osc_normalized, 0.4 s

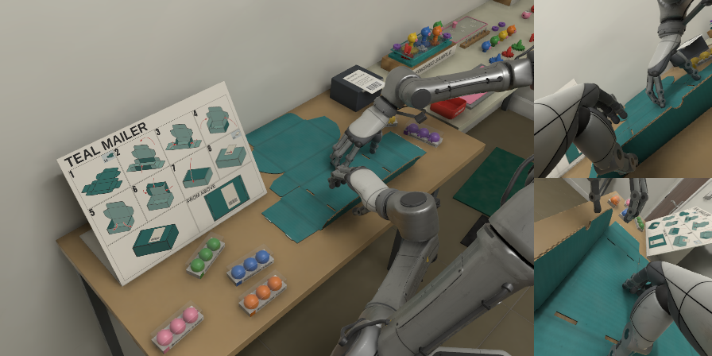R 618 -59 14, 12 1 -99, 13 99 3, 104, tips 8 -13 132, 24 111 135, 5 111 134, -11 113 131. L 504 108 71, 50 -7 -86, -85 14 -51, 60, tips 13 -14 134, 25 -89 136, 6 -89 135, -11 -91 131. Base. Camera -4 819 916, 55 -49 -68, -66 -75 0

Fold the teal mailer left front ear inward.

[0.000, 0.002, 0.000, 0.000, 0.000, 0.000, -1.00, 0.000, 0.000, 0.000, 0.000, 0.000, 0.000, 0.000, 0.000, 0.000, 0.000, 0.000, 0.000, -0.016, 0.283, -0.040, 0.027, 0.154, -0.180, -0.18, 0.000, 0.000, 0.000, 0.000, 0.000, 0.000, 0.000, 0.000, 0.000, 0.000, 0.000, 0.000, 0.000, 0.000, 0.000]
